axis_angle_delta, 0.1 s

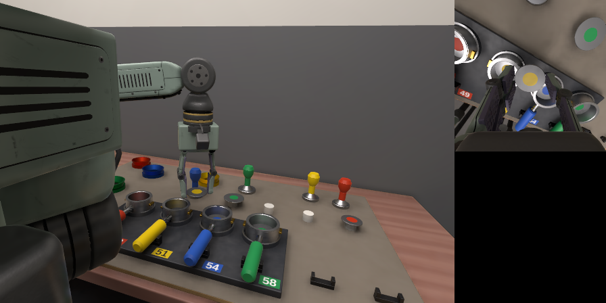R 562 -13 100, 1 0 -100, 51 -86 1, 48. Base. Camera 77 -225 336, 92 27 -27, 30 -95 6

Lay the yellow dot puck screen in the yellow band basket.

position: -2.1 3.0 -0.5; rotation: 0.34 0.93 -0.12 0.4; gripper: 4.6
base: 0.0 0.0 0.0
